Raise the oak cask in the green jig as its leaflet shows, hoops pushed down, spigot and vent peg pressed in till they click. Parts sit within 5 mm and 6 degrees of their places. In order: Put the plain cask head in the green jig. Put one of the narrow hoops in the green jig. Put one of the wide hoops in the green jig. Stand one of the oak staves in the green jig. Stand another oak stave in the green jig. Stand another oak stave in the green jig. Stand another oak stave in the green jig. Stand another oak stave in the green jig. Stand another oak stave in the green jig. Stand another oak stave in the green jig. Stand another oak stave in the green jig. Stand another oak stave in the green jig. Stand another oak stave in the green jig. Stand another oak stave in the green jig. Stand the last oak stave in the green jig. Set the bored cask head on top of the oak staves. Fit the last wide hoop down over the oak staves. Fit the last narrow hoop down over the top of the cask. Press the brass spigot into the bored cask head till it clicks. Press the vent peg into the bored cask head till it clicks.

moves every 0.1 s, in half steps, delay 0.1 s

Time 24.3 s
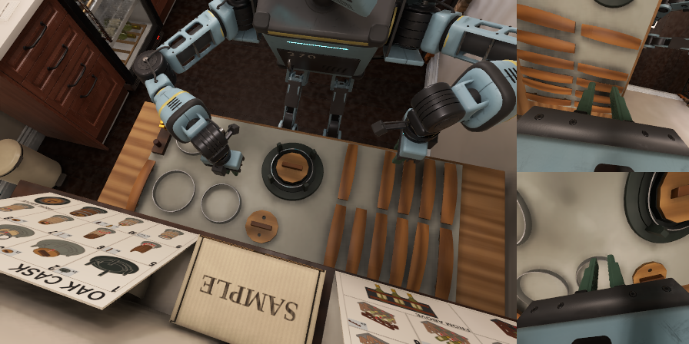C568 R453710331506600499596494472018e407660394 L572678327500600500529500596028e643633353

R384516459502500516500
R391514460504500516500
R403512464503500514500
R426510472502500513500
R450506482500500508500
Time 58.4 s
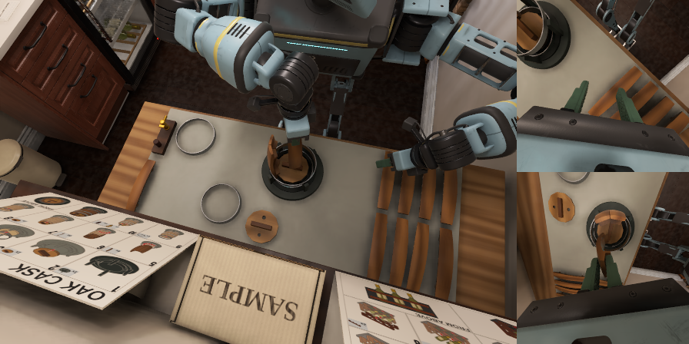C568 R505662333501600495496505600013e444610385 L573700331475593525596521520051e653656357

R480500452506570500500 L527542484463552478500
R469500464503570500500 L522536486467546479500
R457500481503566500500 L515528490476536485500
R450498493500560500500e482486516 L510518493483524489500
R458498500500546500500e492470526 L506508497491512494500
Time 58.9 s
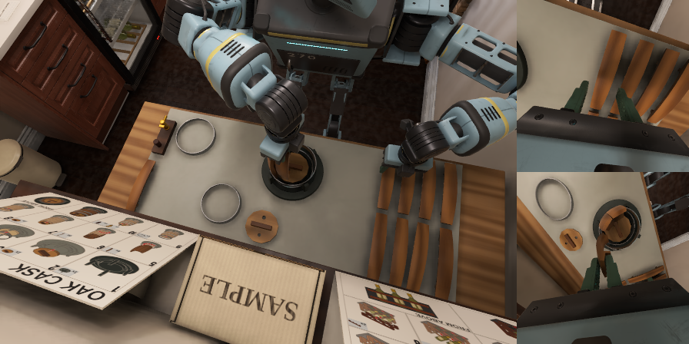C568 R496662323500600500557500582013e450610383 L579710327498600502597502475051e651656355

R470500502499530501500e512460531
R486500500499516501500e514472520
Re507490507
L499500499
hold
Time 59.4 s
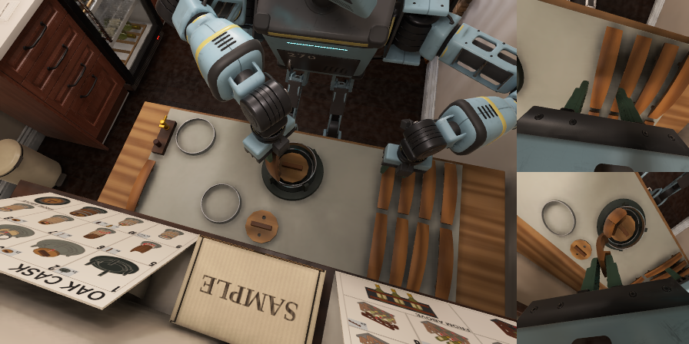C568 R491662323499600500572501569013e450603388 L579711327500600500596500472051e651656355

hold
hold
R509514511499494499500 L500524500
R516532518499490499500 L501548499
R511546514e499498501 L501556499
R506552506500498500500e506498500 L500550497
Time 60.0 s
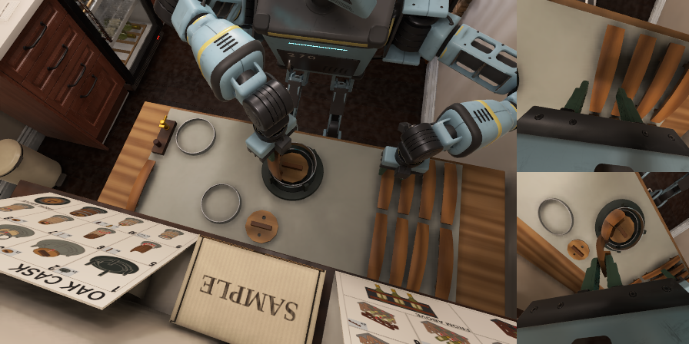C568 R492665325500600499570501572013e449604389 L579716327500600500596500472051e651658355

R501554504e508500497 L499546499
R501552504e508502497 L500538500
R501540504e508500497 L500520500
R501532504e510498498
R501524504500504500500e517490503 L500500500
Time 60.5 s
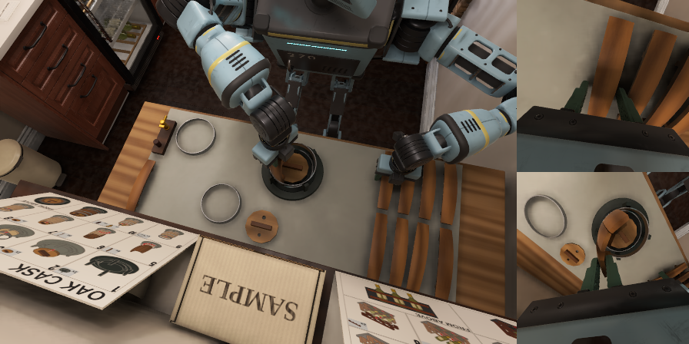C568 R493679326500600499569501572013e451604388 L579727327500600500596500472051e650662354

R500516506500508500500e521486507
R500506503e516488507
R499502501500502500500e506496503
hold
hold
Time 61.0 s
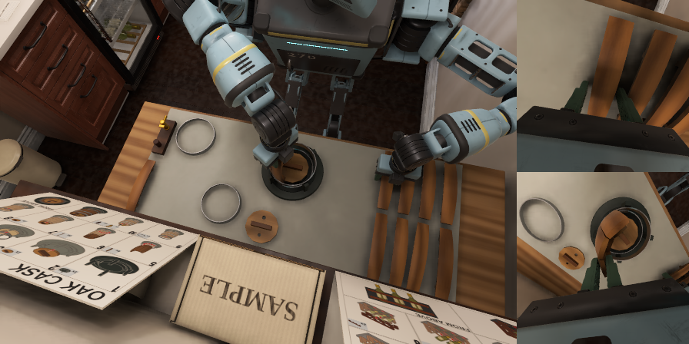C568 R494682327500600499572501570013e455601389 L579727327500600500596500472051e650662354

R500500500500500500511 L500500500500500500460
L500500500500500500460
L500500500500500500460
L500500500500500500490
R500488500 L500488500500500500490
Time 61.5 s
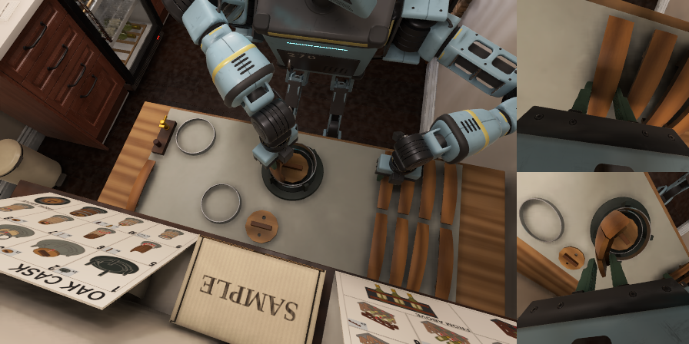C568 R494682327500600499572501570024e455601389 L579727327500600500596500472037e651662354

R500466500 L500464500500500500490
R507446501497492500500e485494510 L496434501503494503500
R517438503493476499500e469502506 L487406507511484506500
R527446504490458496500e465510502 L477406512521470513500
R538464507486442494500e463518498 L468426516533454518500
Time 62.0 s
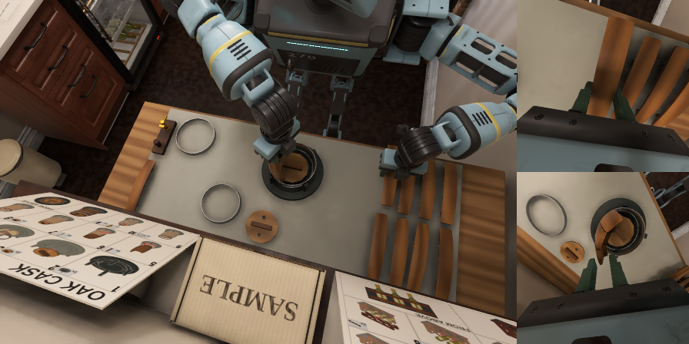C568 R495672328501600496566503575024e451600391 L578713327498600503597503478037e651658354

R545478511483432495500e469516497 L462448519540444522500
R550478509480428495500e476512499 L459458519540442525500
R551478511480428495500e473522490 L458462517540442525500
R551480514482428493500e469538480 L456462516541442526500
R548478511482428493500e473540479 L458462515541442526500
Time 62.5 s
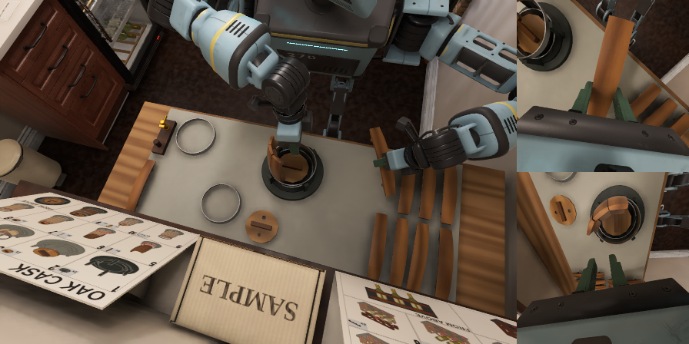C568 R507664330511598483510516598024e443605390 L568698332469591529593522531037e651656355

R548478511482428493500e484534482 L458462512540442525500
R551476514482428493500 L458460512540442525500
R551478516482428496500 L458460512540442525500e524502529
R551478516482428496500 L460460509538444524500e529498534
R551480516482428493500 L463462506537446522500
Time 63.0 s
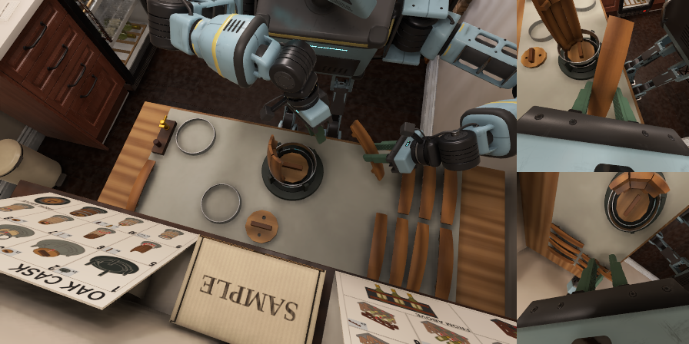C568 R522657334531593480443535574024e440615384 L555686336429563530550516585037e658657363

R547480515482430493500 L470470505531456520500
R544476515483434495500 L479476502521468515500
R537484514487446496500 L487486502513480510500
R527490510490460496500
R516494507494476497500
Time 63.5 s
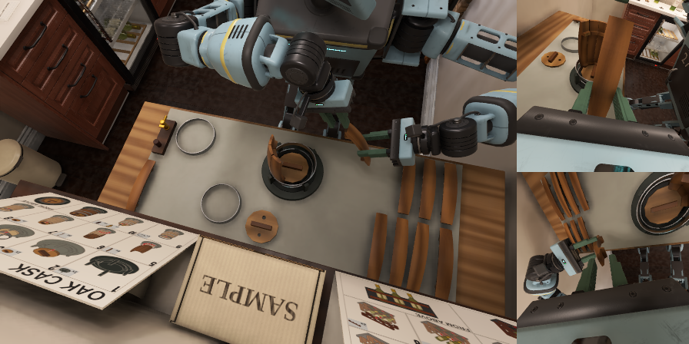C568 R533653338544589488415545529024e443620379 L549680336414547518520501598037e662658368

R506498503497490497500
R500498500499498499500
R500500500
hold
hold
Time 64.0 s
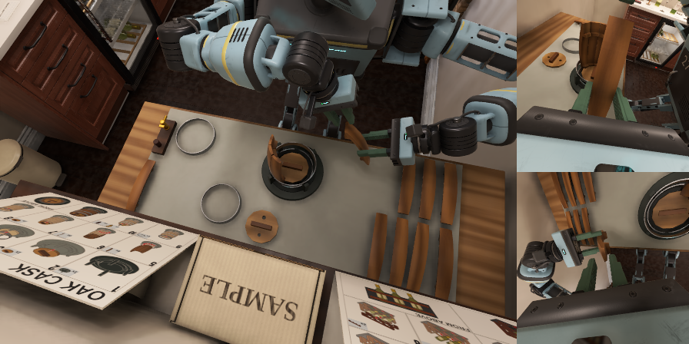C568 R535652339546588491414547517024e443622378 L549680336413547517520500598037e662658368

hold
R506514497
R513528496
R518536496499500499500
R518534496
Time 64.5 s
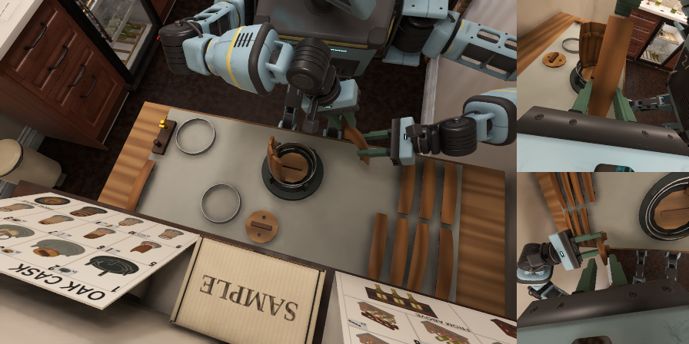C568 R538657338547588490414548517024e444624377 L549680336413547517520500598037e662658368

R517532497
R514526497
R507514499
R501504499500500500476
hold
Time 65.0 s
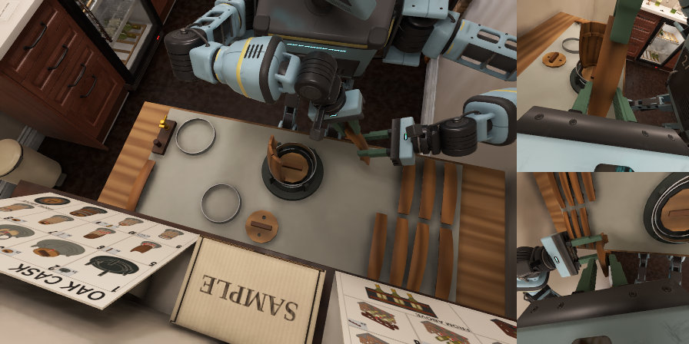C568 R540662337547588490414548517018e446626375 L549680336413547517520501598037e662658368

hold
hold
L500500500500500500517
hold
hold
hold
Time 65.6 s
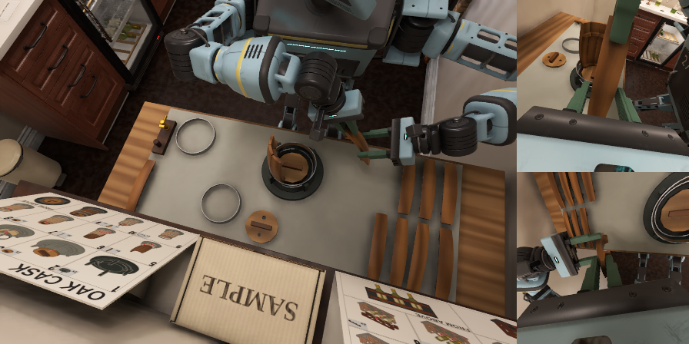C568 R540662337547588490414548517013e446626375 L549680336413547517520501598054e662658368

R497498500 L503498500
R480498500503506503500 L518490496
R460500498506516506500e478482514 L534484488501498499500
R453500488509534514500 L544490467507486490497
R455502478513550521500 L543506444514472477500
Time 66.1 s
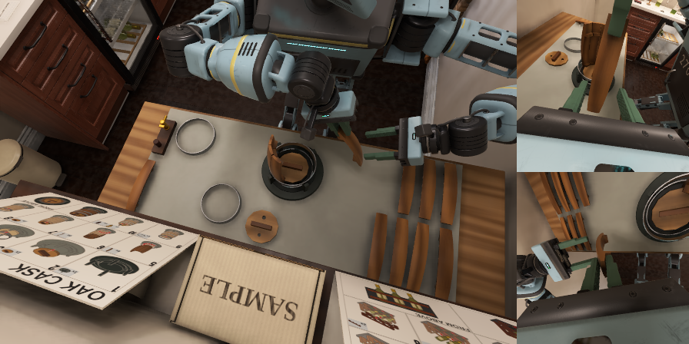C568 R535662337543590489414544526013e444624376 L554677334414548516518499598054e663658370

R454504472517560525500 L532530428520458469500
R453500471519564527500 L515544419522452463500
R452498472519564524500 L503550417522450460500
R450498471517566520500 L503552417522448460500
R447498471516568515500 L508550418522446460500
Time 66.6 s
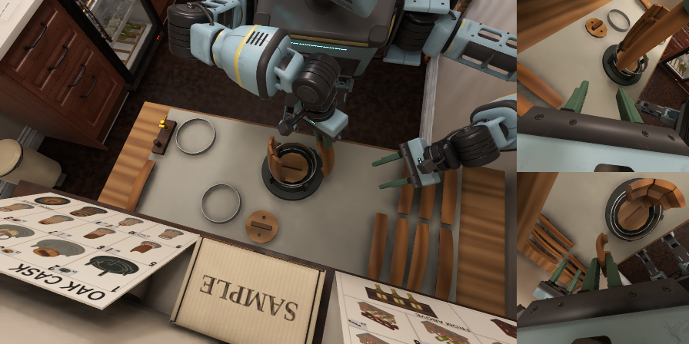C568 R522662329515598488438518576013e450615380 L560687314431572496475481595051e660655365

R446498472514568514500 L509550419522448460500
R443498472513570510500 L508550421522448460500
R445498471509570506500 L508550424522448460500e423472436
R446498472507566501500 L508548424524448459500
R450498476507560501500 L508546426522450460500
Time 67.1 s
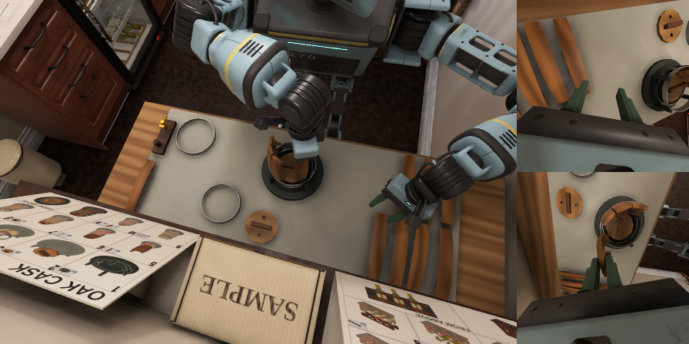C568 R507662322501600496497504600013e455612380 L562700292466593489427481565051e643650348

R463500483506546503500 L508546435521452462500
R477500489503530503500 L508540441519458466500
R489498494500514500500 L507528456514468474500
L503520472508478483500
R501498501500500500500 L501510487504490490500
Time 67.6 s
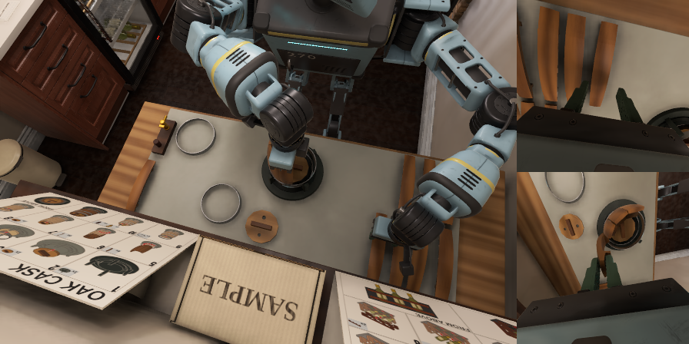C568 R499662318500600500528500596013e454613380 L564710277497600499405498530051e618649335

hold
L500500500
R500500500
hold
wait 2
R503514511497496500500 L500524497
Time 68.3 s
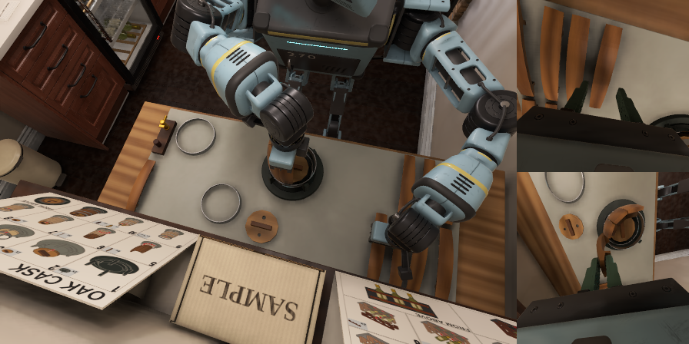C568 R500662318500600500528500596013e454613380 L564711276500600500404500528051e614649334

R506532523496492499500 L500546497499500501500
R503546520496494499500 L500554497
R500552511 L500548497
R500554506 L500546500
R500552503 L500538500
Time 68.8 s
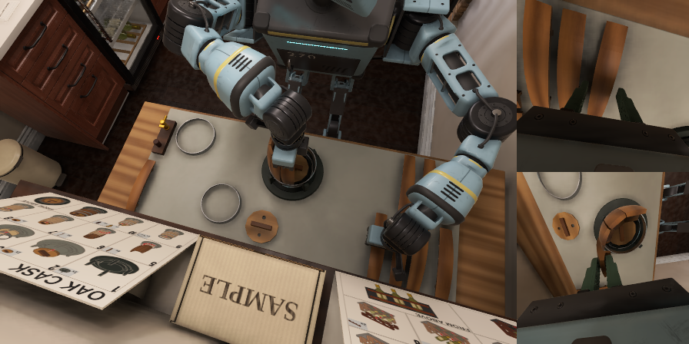C568 R501674322500600497524503597013e448615380 L564724275500600500404500528051e613655333

R500544503 L500522500
R500532503 L500506500
R499522504500504500500e500502500
R497518506500508500500e500498503
Le500494500
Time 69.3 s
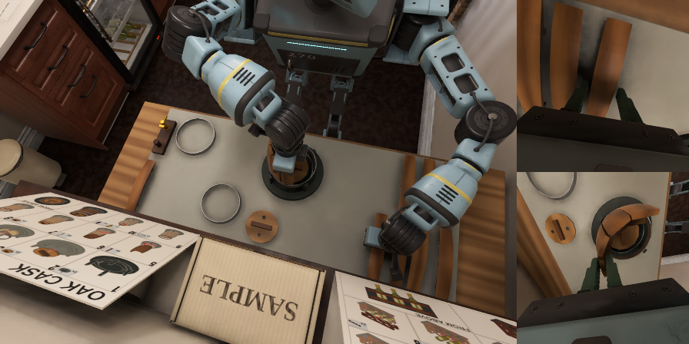C568 R500682323500600497526503597013e447617379 L564727275500600500404500528051e613657333

R499504501
hold
hold
R500500500500500500500
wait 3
R500500500500500500511 L500500500500500500460
L500500500500500500460
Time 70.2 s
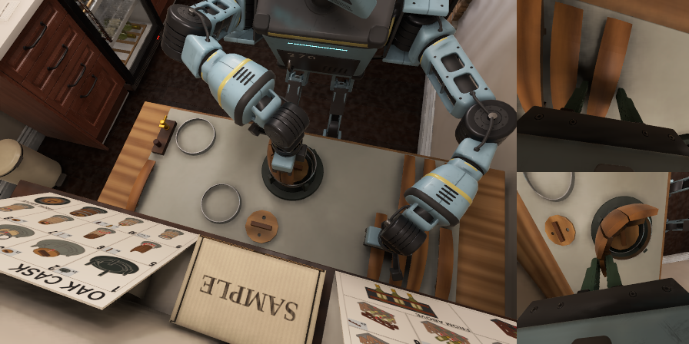C568 R500682323500600497528503596013e447617380 L564726275500600500404500528051e613656333

L500500500500500500460
L500500500500500500490
L500498500500500500490
R500484500 L500482500500500500490
R500466500 L500458500
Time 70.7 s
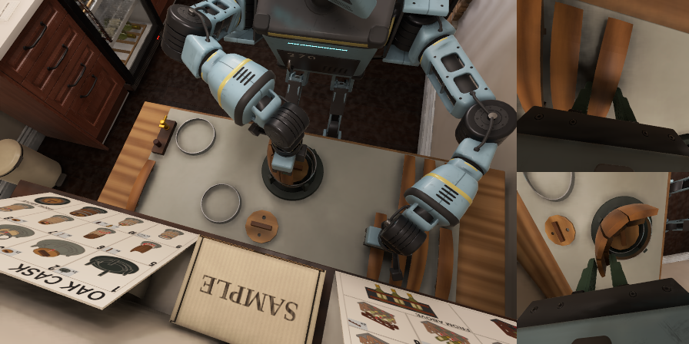C568 R500682323500600497528503596024e447617380 L564726275500600500404500528037e613656333

R506446503499492499500 L499428507496506504500
R514436506496482496500 L495408517494512509500
R527442510490466493500 L489412537489526520500
R538462515486448492500 L482432561483542531500
R545476517483440492500 L480450575479550538500
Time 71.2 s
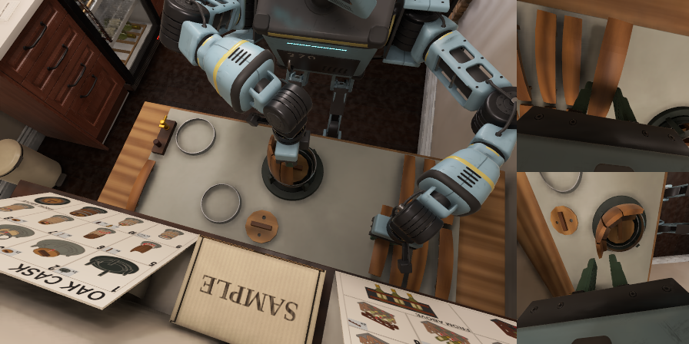C568 R503669324504600493514506599024e447612382 L563708279492600495408494538037e622648336

R550476518483436489500 L477458581476554541500
R550474521483434489500 L477462584476554541500
R550474521483434489500 L475462585478554543500e581520560
R550474521483436489500 L475460588478556543500e568520559
R550474521483436489500 L477460589476556544500e557524556
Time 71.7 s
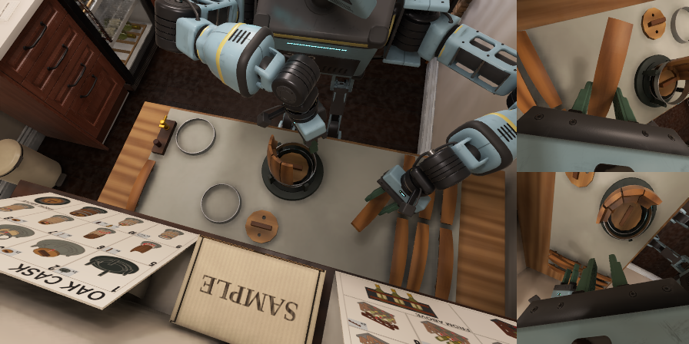C568 R516662330520597484457523587024e443614383 L557696301452587488443480579037e647651351

R548474522481434487500 L478460588475554543500
R550476524481434487500 L480462589476554541500
R545476522484438490500 L481462588478554540500
R544476521484444490500 L482462581479550538500
R536482518489454492500 L488470567483540531500
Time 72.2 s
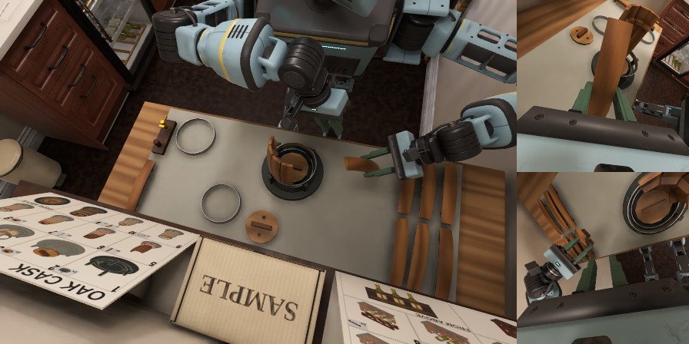C568 R530655336539591486419541543024e442618380 L551684325421561503496489599037e660657365

R524488512491468494500 L491480547489528523500
R513492507496482496500 L495488526493516513500
hold
hold
hold
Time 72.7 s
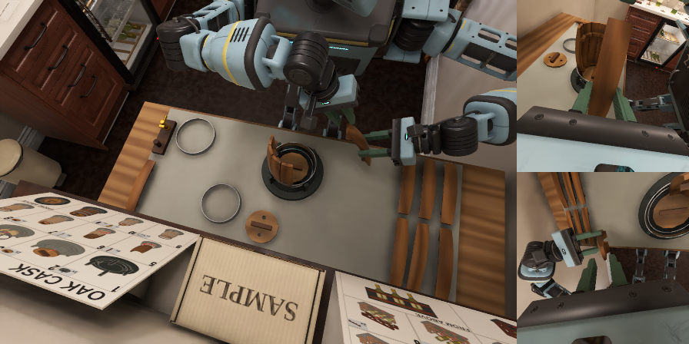C568 R535651339546588491414547517024e444621378 L549679336413547517519501598037e662659368

hold
R507516496
R515530493499498499500
R520536494
R520536494499498499500
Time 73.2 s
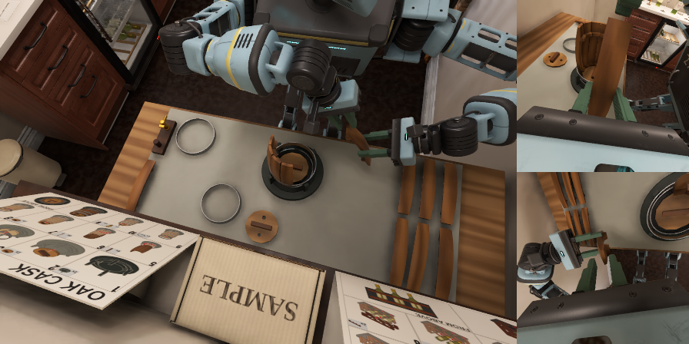C568 R538657338547588491414548517024e445624376 L549680336413547517519500598037e662659368

R518532496
R514526497
R507516499
R503504500500500500476
R500500500
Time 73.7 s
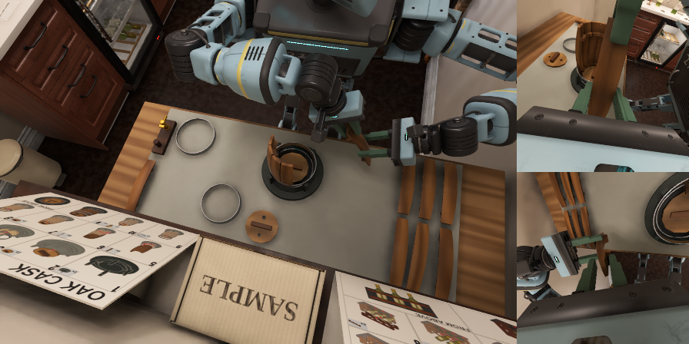C568 R541662337547588491414548516024e446626375 L549680336413547517519500598037e662659368

hold
hold
L500500500500500500517
hold
hold
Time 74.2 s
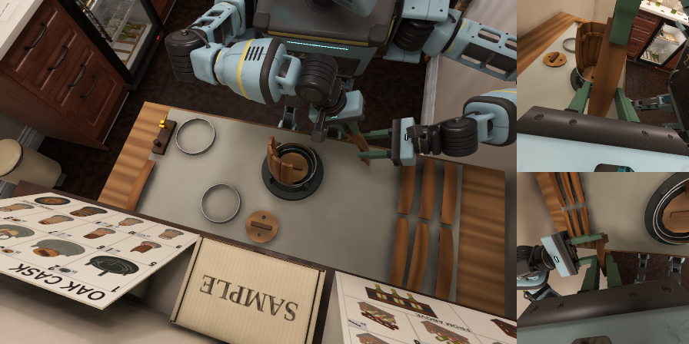C568 R541662337547588491414548516013e447626374 L549680336413547517520500598051e662659368

hold
R497498500500502500500 L503498500
R479498499501508504500 L520490497
R459500496504516510500 L540484494499504499500
R453502485510532521500 L558492490487518493497
R454502472517548531500 L569508487477534486500
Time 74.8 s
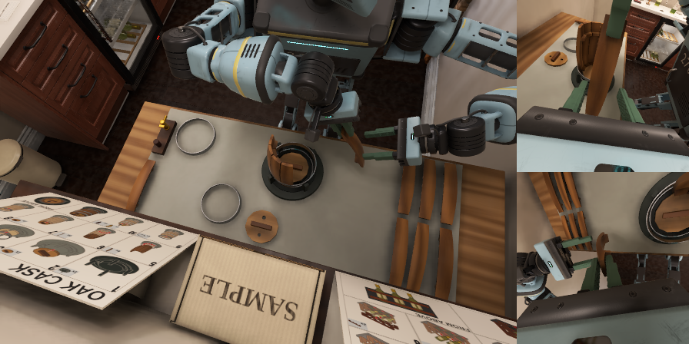C568 R537662336543589489413545522013e444625376 L554678335414547518521501598054e663659370

R456500465520558537500 L564528487469546480500
R453500462519562535500 L552544490463554478500
R446498461517566528500e552472507 L545552491462558476500e477496466
R442498460516568521500 L544552490463556475500
R442496462514568514500 L545548488460556475500
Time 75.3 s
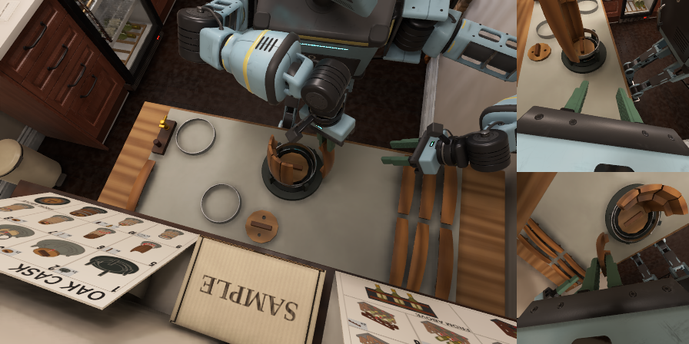C568 R523663327510599492431512571013e457615378 L569686332435568533561520577051e661658366

R446494464510562510500 L547548487460556475500
R457498472507548507500 L547550484462556476500
R472500480504534504500 L548548483462556476500
R487500490501518501500 L548546483460556475500
L545544483462554476500
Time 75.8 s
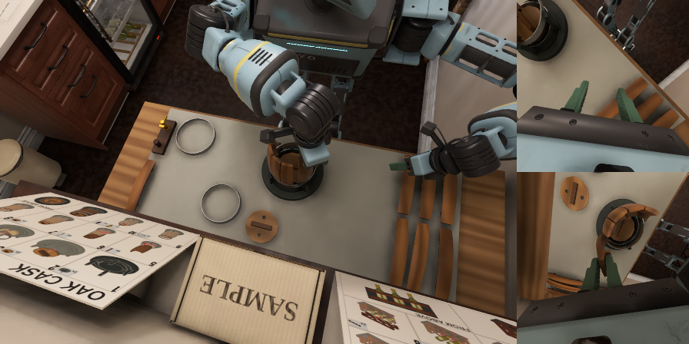C568 R510662319500600500474500597013e461615377 L582699328471591528594522526051e657658362

L542542480463552478500
L538538481467548479500e506498508
R500500500 L530528487476536485500
L518518490484524490500
L510512496491512494500
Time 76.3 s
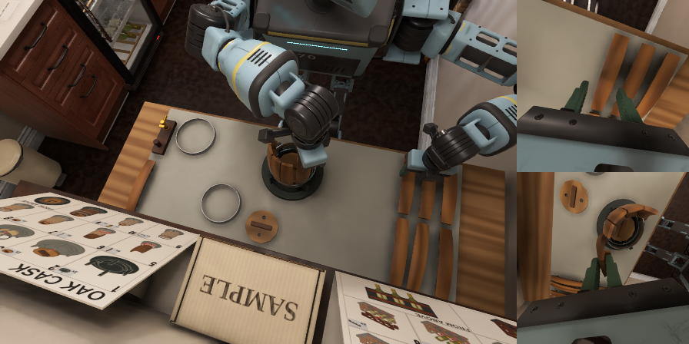C568 R510662319499600500476500597013e461615377 L593710324498600503597502475051e659659364

hold
hold
hold
hold
R497514511497494497500 L500522497
R495530523496490496500 L500544494
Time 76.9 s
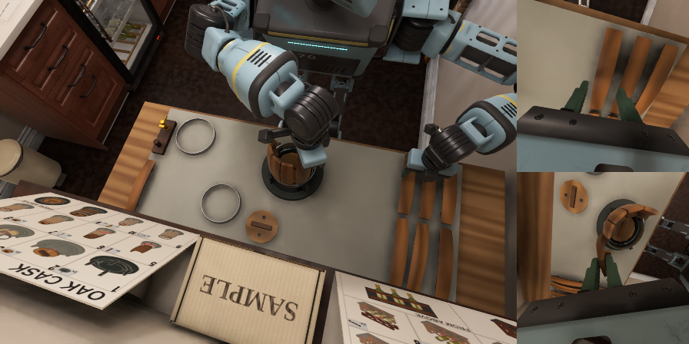C568 R510662319500600500476500597013e461615377 L594711323500600501596500472051e659659364

R493544521 L500552497499502501500
R497552511500498497500 L499550499
R500554506 L501544499
R500550503 L501536499
R497542503 L500520500
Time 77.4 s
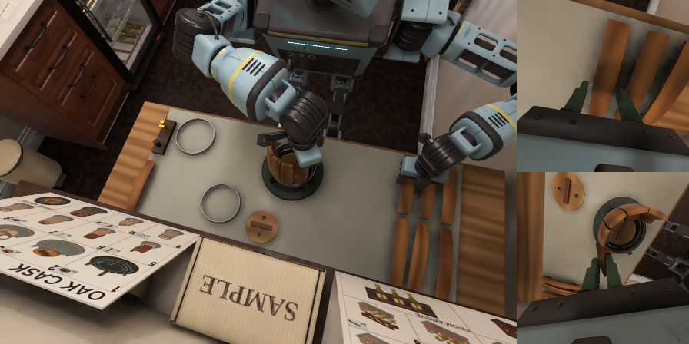C568 R509674323502600498472503596013e453618377 L594724322499600500596501471051e659663364

R497534503500502500500
R496526504500506500500
R496516501500508500500 L500500500
R497508500
hold
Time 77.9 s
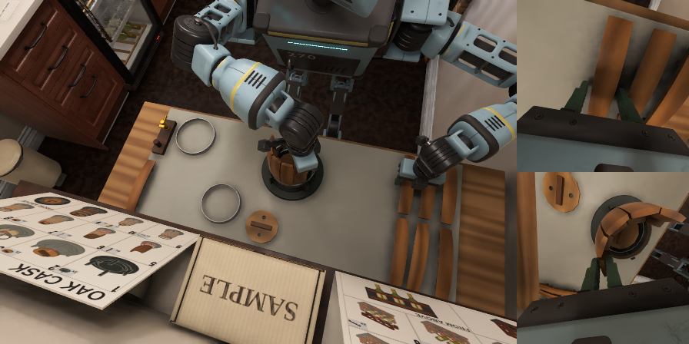C568 R509682323502600498475503597013e451620376 L594726322499600500596501471051e659663364

hold
R499502501500500500511 L500500500500500500460
L500500500500500500460
L500500500499500499460
L500500500500500500490
R501488499 L500488500500500500490
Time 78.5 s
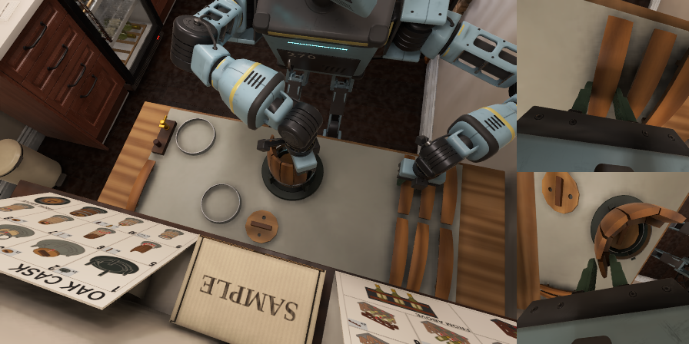C568 R508683323502600498476503597024e450620376 L594726322500600500596500471037e659663364

R501468499 L500464500500500500490
R504448501499494499500 L494434503504494501500
R513434507496486496500 L483406509511484506500
R526436514490470490500 L468406513521470513500e489472483
R540448522486452483500 L452428520531454520500
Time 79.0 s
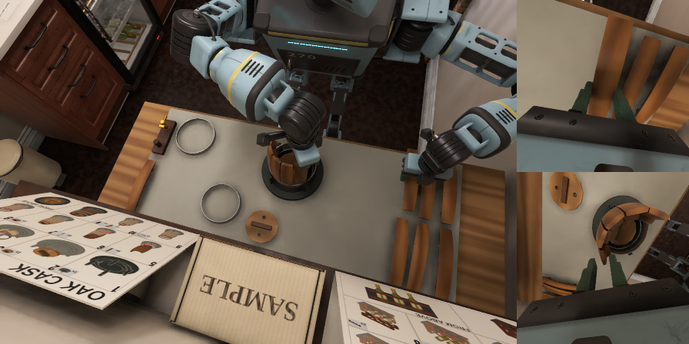C568 R510673324504600496471505596024e451617378 L592713323498600504597503477037e658661363

R551460528483440480500 L441448523538444524500
R554462528480436480500 L437458525541442524500
R554464531480436480500 L438464523541442524500
R554464533481436479500 L437464522540442525500
R553464532481438479500e486514497 L437462519540440525500
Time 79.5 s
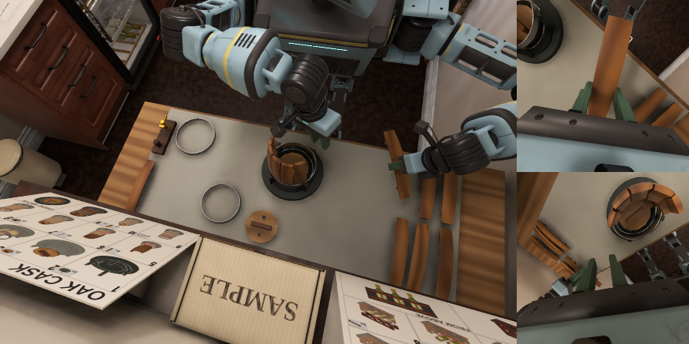C568 R524659332527595487426529560024e445617380 L575697330466589531591523536037e655658359

R550466529483444480500e491512497 L438462518541440526500
R540472525486454483500 L438460518541440526500
R530480518489466489500 L439460516540440525500e519498524
R517488511493480493500 L439460513538442524500
R506496506497492497500 L444462512536446524500
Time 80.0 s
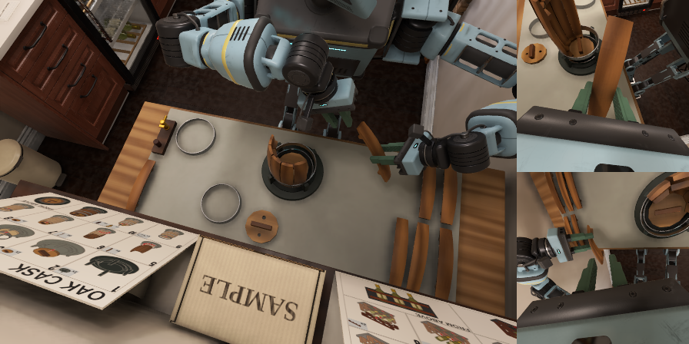C568 R534652338545589490414546521024e443620379 L560687334432566532555517582037e658659363

L455470509530456521500
R500500500 L469478506523468514500
L482488504514480508500
L492496503
hold
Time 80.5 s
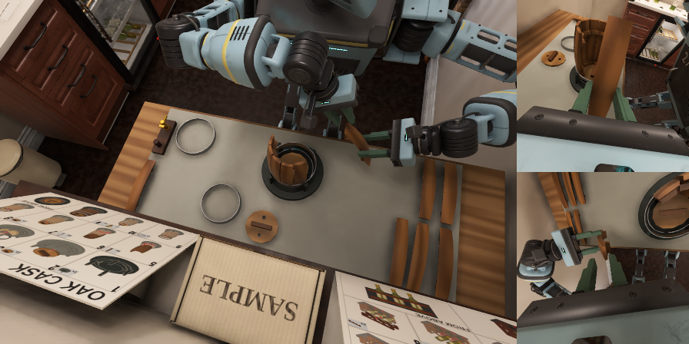C568 R535652339546588490414547517024e443620379 L549680336414548518520500598037e661660367

hold
L500500500500500500500
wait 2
R506514497501498499500
R513530493503498497500
R515540490
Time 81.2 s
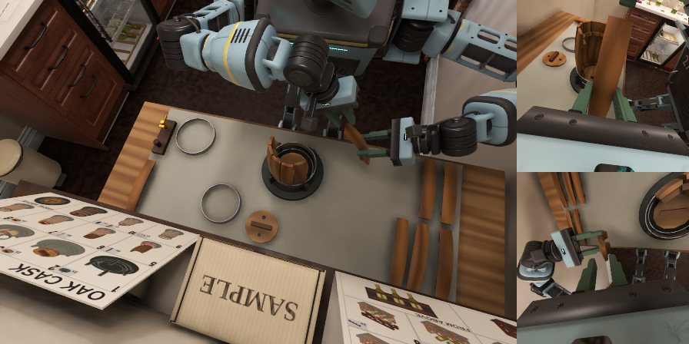C568 R536654339547588491414548517024e443621378 L549680336414547517519500598037e661660367

R515538493
R517534497
R516528498
R508514497
R501504499500500500476
